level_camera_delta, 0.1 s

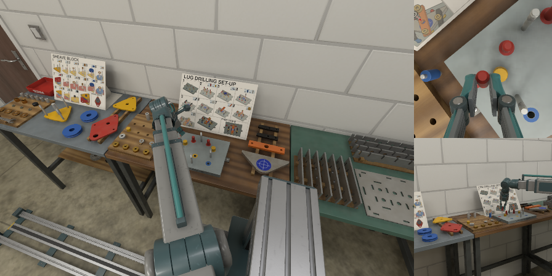R -134 682 712, 24 91 33, 61 13 -78, 15. Base. Camera 786, 0 72 70, 100 0 0

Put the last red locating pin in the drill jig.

R482507506509496480492
